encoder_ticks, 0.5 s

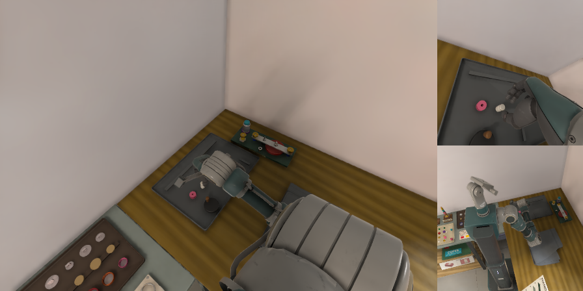R joints -13 27 6 127 10 -80 32, 416 -293 74, 1 0 -100, 93 -36 1, 25, tips 15 27 124, 23 67 126, 6 67 126, -10 40 66, -21 39 59. Torso joints 763. Base. Head -46 48. Camera 106 -61 683, 47 -48 -74, -72 -70 0
1902,2357,2112,3489,2159,1136,2407,25,15,27,124,23,67,126,6,67,126,-10,40,66,-21,39,59,763,0,0,2048,1528,2594

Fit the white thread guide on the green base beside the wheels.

1895,2356,2092,3464,2141,1167,2418,25,15,27,124,23,67,126,6,67,126,-10,40,66,-21,39,59,764,0,0,2048,1529,2594
